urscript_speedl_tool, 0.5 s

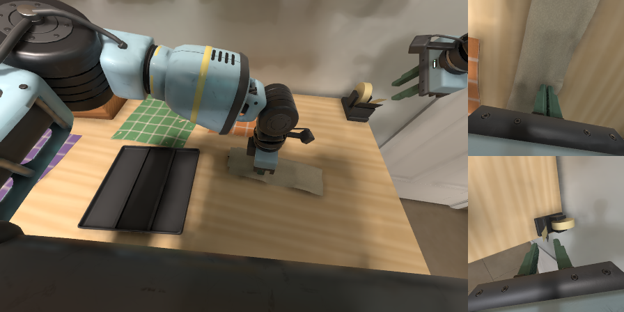R 450 267 408, 4 87 50, 10 -50 86, 30. L 78 408 239, 1 100 -1, -18 -1 -98, 2. Base. Head 5 55. Camera 432, 0 82 57, 100 0 0

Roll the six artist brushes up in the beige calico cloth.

speedl(in_tool([0.000, 0.000, 0.000, 0.00, 0.00, 0.00]), a=5) # right
rq_move(185) # right
speedl(in_tool([0.004, -0.012, -0.030, 0.00, 0.00, 0.04]), a=5) # left
rq_move(210) # left
set_base([0.000, 0.000, 0.000])
set_head([0.00, 0.00])
